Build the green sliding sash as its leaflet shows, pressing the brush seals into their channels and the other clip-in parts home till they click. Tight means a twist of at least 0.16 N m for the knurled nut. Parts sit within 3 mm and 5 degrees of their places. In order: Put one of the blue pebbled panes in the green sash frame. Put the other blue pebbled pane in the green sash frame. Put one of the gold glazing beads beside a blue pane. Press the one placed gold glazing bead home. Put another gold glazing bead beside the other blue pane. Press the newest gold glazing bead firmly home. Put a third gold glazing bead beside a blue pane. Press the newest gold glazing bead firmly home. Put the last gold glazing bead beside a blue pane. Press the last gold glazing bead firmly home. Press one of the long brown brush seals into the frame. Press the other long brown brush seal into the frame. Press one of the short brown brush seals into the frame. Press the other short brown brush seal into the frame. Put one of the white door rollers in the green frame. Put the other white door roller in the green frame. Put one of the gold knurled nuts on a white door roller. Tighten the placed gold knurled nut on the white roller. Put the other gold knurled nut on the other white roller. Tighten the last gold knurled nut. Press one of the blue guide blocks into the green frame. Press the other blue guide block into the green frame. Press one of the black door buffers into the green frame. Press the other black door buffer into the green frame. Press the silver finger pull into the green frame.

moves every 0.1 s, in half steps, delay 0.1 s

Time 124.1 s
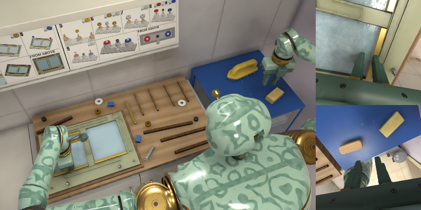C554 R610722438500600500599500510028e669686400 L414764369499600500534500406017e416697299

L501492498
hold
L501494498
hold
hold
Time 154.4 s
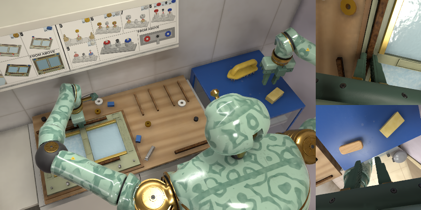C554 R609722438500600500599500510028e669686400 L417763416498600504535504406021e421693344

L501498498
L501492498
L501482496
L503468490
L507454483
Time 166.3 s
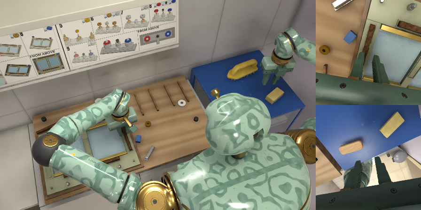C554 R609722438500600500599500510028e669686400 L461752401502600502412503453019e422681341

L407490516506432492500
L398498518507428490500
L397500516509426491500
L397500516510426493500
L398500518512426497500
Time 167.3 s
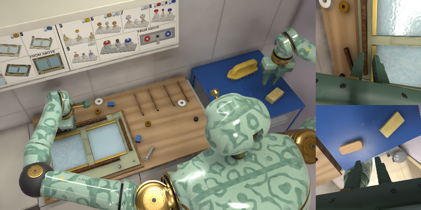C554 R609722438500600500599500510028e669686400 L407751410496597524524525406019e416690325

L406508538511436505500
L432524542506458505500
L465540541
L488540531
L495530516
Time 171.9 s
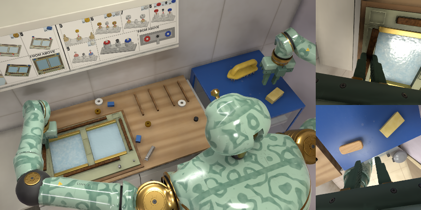C554 R609722438500600500599500510028e669685400 L387756383485598491594517530011e416690320

L496526492
L498512496
hold
hold
hold
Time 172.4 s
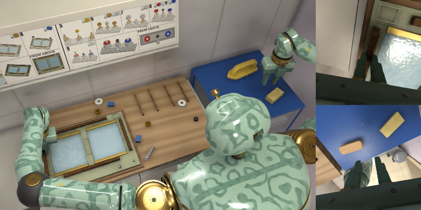C554 R609722438500600500599500510028e669685400 L386761382485598491592517534011e415692319

L500504500502500494500
L499508502503500490500
L499510502503500492500
L500508500
L503504502501500498500
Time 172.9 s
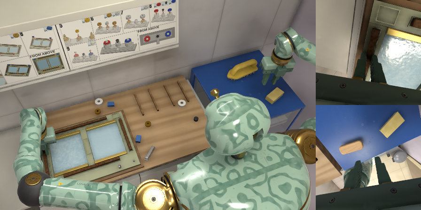C554 R609722438500600500599500510028e669685400 L386762382489599493593512534011e415693320

L505504504502500494500
L503506502507500487500
L500508500513500482500
L498506499509500487500
hold
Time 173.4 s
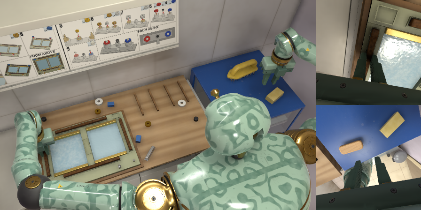C554 R609722438500600500599500510028e669685400 L386763382499600499594501535011e415694318

hold
L500510500
L500518500501500498500
L500526500
L500532500
L500534500
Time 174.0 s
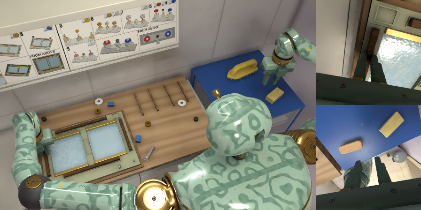C554 R610722437500600500599500510028e669685400 L386763382499600500594501535011e415694318

L500530500
L500518500
L500506500
L500502500
hold
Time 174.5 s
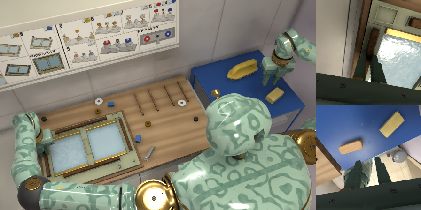C554 R609722438500600500599500510028e669686400 L386763382500600501594500535011e415694318

hold
hold
L502502501499500502534
hold
hold
hold
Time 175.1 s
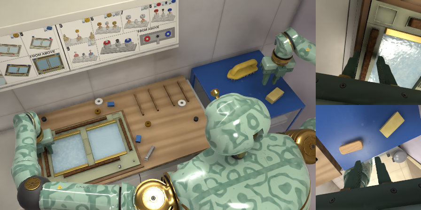C554 R609722438500600500599500510028e669685400 L386764383499600500594501535045e415694318

L498498499
L498490499
L500478500
L503460500
L509448504500502500500
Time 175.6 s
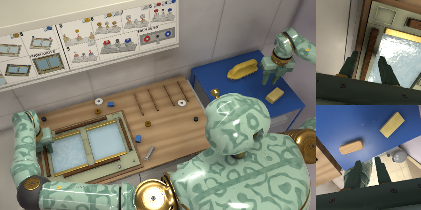C554 R609722438500600500599500510028e669685400 L386759383499600500594501535045e415693317

L537450517498508499500
L569458531498514499500
L597476543500520500500
L614492551500524500500e504484532
L623500555501526498500
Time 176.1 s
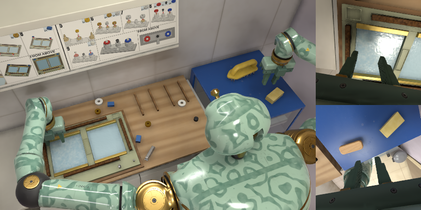C554 R609722438500600500599500510028e669686400 L405751392499600500598501521045e416689321

L625500556501526498500
L627500557501526498500
L625500556501528498500
L625500556500528497500
L625500556500526497500
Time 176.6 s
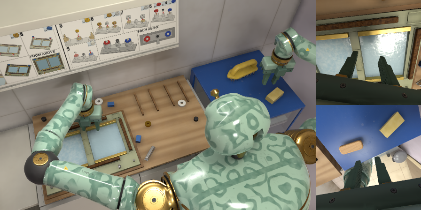C554 R609722438500600500599500510028e669686400 L438751407499600500600501497045e420687338

L626500557501526498500
L626500557501528498500
L626500557501528498500e557490591
L625500556501526498500
L624498558501526498500
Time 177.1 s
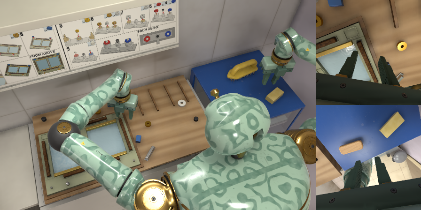C554 R609722438500600500599500510028e669685400 L471751422499600500596501473045e433685361

L624500558501526498500
L624500558501526498500
L625500556501526498500
L625498556501526498500
L624500558503528500500
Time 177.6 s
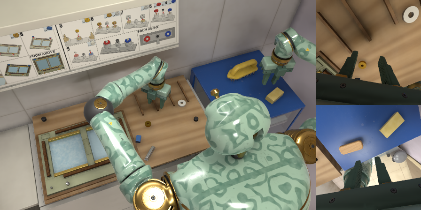C554 R609722438500600500599500510028e669685400 L503751437500600500587500451045e458686382

L621506558503526500500
L611514551501524498500
L574532534501516498500
L536546519503508500500
L510544507
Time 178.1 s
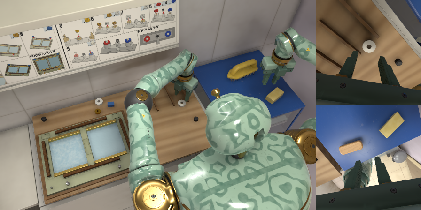C554 R610722438500600500599500510028e669686400 L526757448500600500577500436045e484692390

L500530503
L499514502
hold
hold
hold
L500504497
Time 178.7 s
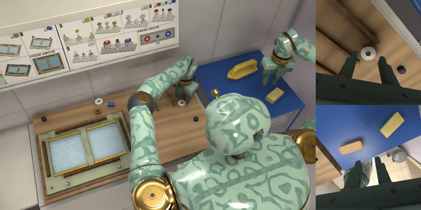C554 R609722438500600500599500510028e669686400 L526761448500600501577500436045e484694391

L500512497
L498524499
L498528499
L498526499
L498518499
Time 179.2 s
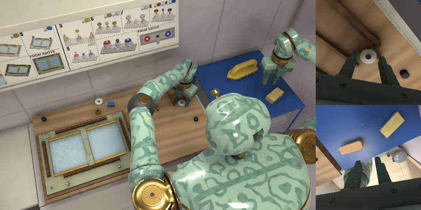C554 R609722438500600500599500510028e669686400 L526767448500600501577500436045e484698391

L500508500
hold
hold
hold
L500498497500500500460
L500498497500500500460
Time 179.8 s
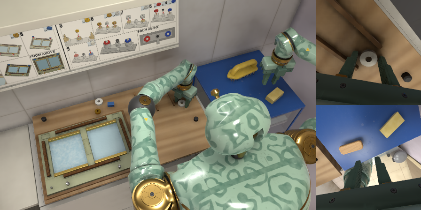C554 R609722438500600500599500510028e669686400 L526768448500600501577500436042e484699391

L500500500500500500465
L500500500
hold
hold
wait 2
L500490500
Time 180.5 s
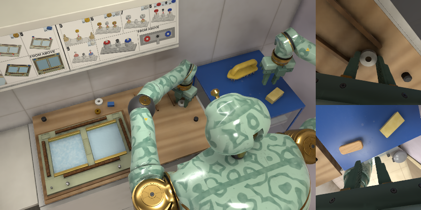C554 R609722438500600500599500510028e669686400 L526768448500600501577500436035e485699391

L498478499
L500460497
L500448497
L497442493
L489444485500496500500
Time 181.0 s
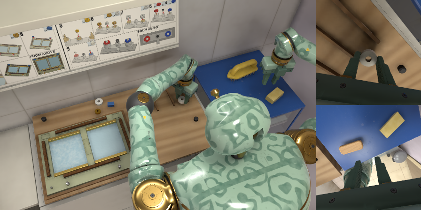C554 R609722438500600500599500510028e669686400 L526758448500600501577500436035e483692390

L468454459500490500500
L442466433500482500500
L426482412498478499500
L418494401497476500500
L416500397497474500500
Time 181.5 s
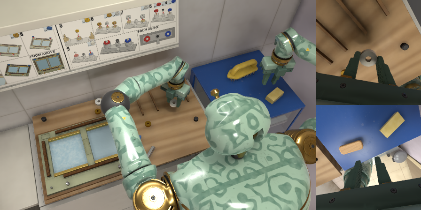C554 R609722438500600500599500510028e669686400 L511750430500600502586501449035e458684382

L416500397497474500500
L416500397497474500500e399506424
L416502397497474500500e407510417
L415502399497474500500e412506407
L414500398497474500500e419500394
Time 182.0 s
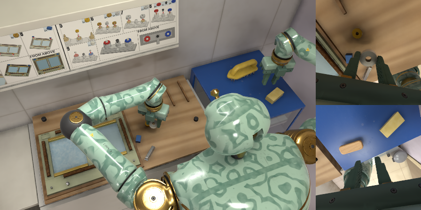C554 R609722438500600500599500510028e669686400 L490751404500600502595500470035e432685361

L415500396497474500500
L416500397497474500500
L416502397499474502500
L418504401499476502500
L431516415499480502500
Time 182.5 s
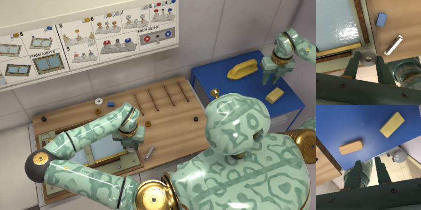C554 R609722438500600500599500510028e669686400 L468751378500600502600500493035e417688326

L448528435497484500500
L471532464497490500500
L489526487
L500514497
hold
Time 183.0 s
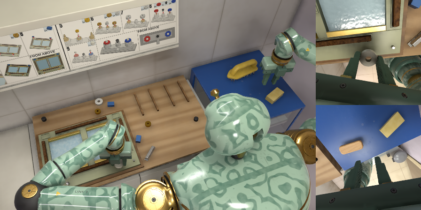C554 R609722438500600500599500510028e669686400 L461757369500600501600500501035e415693314

hold
L498500499
hold
L500504500
L500508500
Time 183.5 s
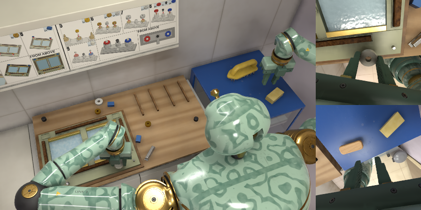C554 R609722438500600500599500510028e669686400 L461758369500600501600500501035e415693314

L500514500
L500518500
L500516500
L501510498
L501510498
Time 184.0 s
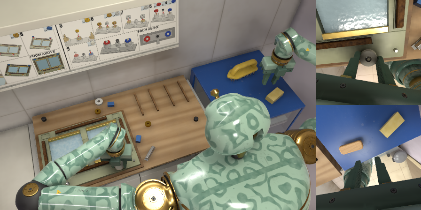C554 R609722438500600500599500510028e669686400 L461762369500600501600500501035e415694314

L500510500
L500512500
L500510500
hold
hold
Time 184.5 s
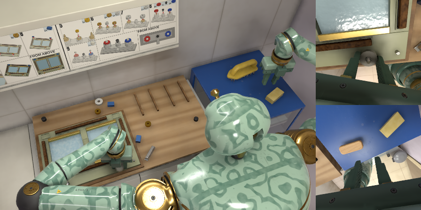C554 R609722438500600500599500510028e669686400 L461764369500600501600500501035e415695315

hold
L500500500500500500510
hold
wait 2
L500494497
L500484497
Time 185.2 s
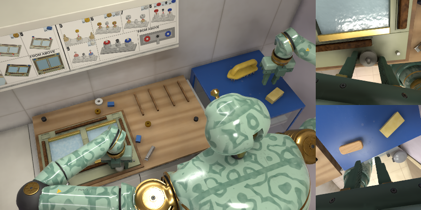C554 R609722438500600500599500510028e669686400 L461764369500600501600500500045e415695315

L500468500
L500452503500502500500
L494448518497514500500
L487452542490534503500e505462548
L479466566485556507500
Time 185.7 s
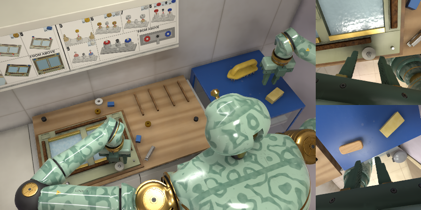C554 R609722438500600500599500510028e669686400 L459753373499600498599501489045e415690318

L473482584484570508500
L470496592485576511500
L468498595485580514500
L468500595488580516500
L468500598491580519500
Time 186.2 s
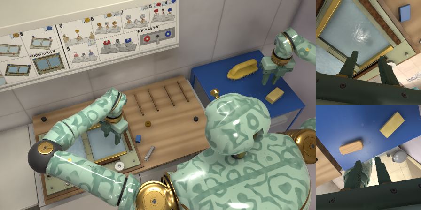C554 R609722438500600500599500510028e669685400 L451751397483598489570504428045e423681344

L467500597496580519500
L467498597498580520500
L468498595499580522500
L469500596502580521500
L468500595506580519500
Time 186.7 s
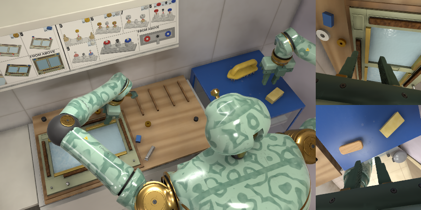C554 R609722438500600500599500510028e669685400 L443750422462593506504508400045e433677358

L467500597509580519500
L468502595511580518500
L469508594511578515500
L473520574506562509500
L485538538494534498500
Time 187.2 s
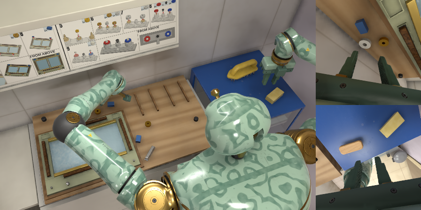C554 R609722438500600500599500510028e669685400 L435752446464586537440509420045e434682361

L494544515487514493500
L495536506491504496500
L495522504496500499500
hold
hold
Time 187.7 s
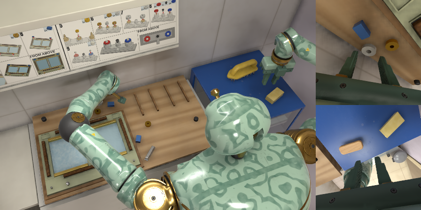C554 R609722438500600500599500510028e669685400 L433760449468589532436505423045e436687365

hold
L499504502497500498500
L498512503492500497500
L494522505491500496500
L491530506489500495500
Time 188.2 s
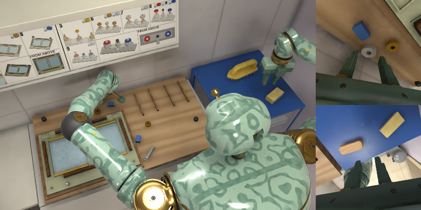C554 R609722438500600500599500510028e669685400 L433763449470591528436503423045e437689367

L493526507492500497500
L495518504
L497508500
L498502499
hold
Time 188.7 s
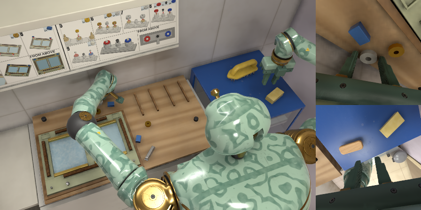C554 R609722438500600500599500510028e669685400 L431767451471592525436501423045e439692369

hold
L501498498500500500460
L501498498500500500460
L500498500500500500464
hold
hold
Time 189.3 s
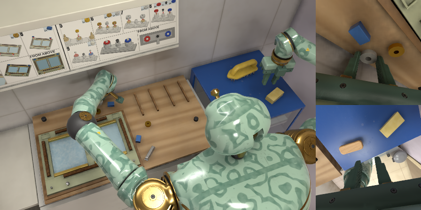C554 R609722438500600500599500510028e669685400 L431767451472593525436501423035e439692369

hold
L504490495
L507478490
L512460477504500501500
L514450463509500504500
L515444449512496504500
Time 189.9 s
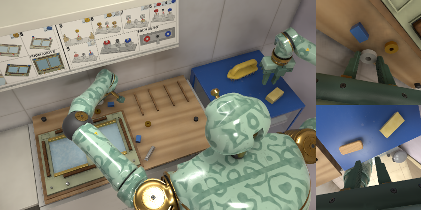C554 R609722438500600500599500510028e669685400 L434760446470591528436503423035e435686364

L513446438512488504500
L503458421508468503500
L492472405503448502500
L479486396498430499500
L473494394497422498500
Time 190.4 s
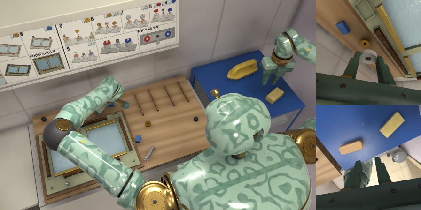C554 R609722438500600500599500510028e669685400 L434750425459589522465507407035e428677351

L470498392495418496500
L470500392495416496500
L470500392495416496500e476512458
L472500393496416495500
L472500393498416496500
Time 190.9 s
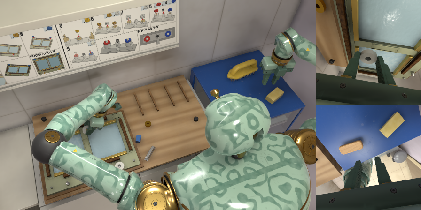C554 R609722438500600500599500510028e669686400 L426751397460591489538505407035e423678340

L472500393498416496500e472522433
L472500393499416494500e470534419
L470500392499416494500
L470500392501418496500
L472502396501418496500e485544398
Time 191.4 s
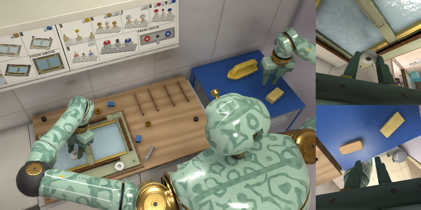C554 R609722438500600500599500510028e669686400 L418751370483593467591502458035e416685318

L475512402500426497500e495548405
L479522413500440497500
L488526445500464500500
L496524472
hold
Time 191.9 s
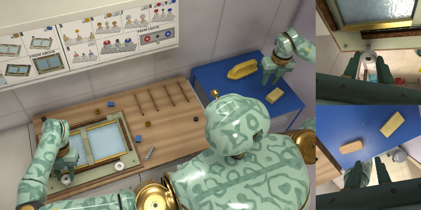C554 R609722438500600500599500510028e669686400 L414756352499593464600501500035e416695300

L501504498
hold
hold
L498504499
L497508498
L497514498
